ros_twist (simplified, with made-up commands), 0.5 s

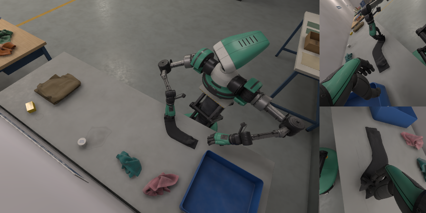R 424 -121 52, -17 -29 -94, 48 81 -33, 2, tips 16 41 122, 21 58 124, 4 59 124, -13 55 122, -28 57 110. L 408 273 173, 1 0 -100, -39 92 0, 52, tips 15 -13 124, 21 -81 125, 4 -81 125, -13 -81 121, -27 -83 109. Base. Camera 991 308 1161, -41 -40 -82, -75 66 5

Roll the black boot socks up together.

right_twist: {linear: {x: 0.006, y: 0.008, z: 0.006}, angular: {x: -0.13, y: 0.09, z: 0.00}}
right_gripper: {position: 0.000}
right_thumb: {thumb_x: 0.000, thumb_y: 0.000, thumb_z: 0.000}
right_index: {index_x: 0.000, index_y: 0.000, index_z: 0.000}
right_middle: {middle_x: 0.000, middle_y: 0.000, middle_z: 0.000}
right_ring: {ring_x: 0.000, ring_y: -0.002, ring_z: 0.000}
right_little: {little_x: 0.000, little_y: 0.000, little_z: 0.000}
left_twist: {linear: {x: 0.000, y: 0.000, z: 0.000}, angular: {x: 0.00, y: 0.00, z: 0.00}}
left_gripper: {position: 0.052}
left_thumb: {thumb_x: 0.000, thumb_y: 0.000, thumb_z: 0.000}
left_index: {index_x: 0.000, index_y: 0.000, index_z: 0.000}
left_middle: {middle_x: 0.000, middle_y: 0.000, middle_z: 0.000}
left_ring: {ring_x: 0.000, ring_y: 0.000, ring_z: 0.000}
left_little: {little_x: 0.000, little_y: 0.000, little_z: 0.000}
cmd_vel: {linear: {x: 0.000, y: 0.000}, angular: {z: 0.000}}
